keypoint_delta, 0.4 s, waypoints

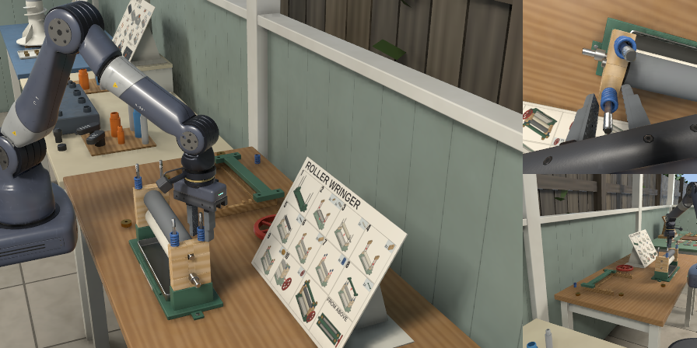R -134 713 1302, -1 100 -1, -81 0 59, 32. Base. Camera 898, 0 41 91, 100 1 0

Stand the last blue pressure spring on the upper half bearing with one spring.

R504458519506500501499501507 B500500500
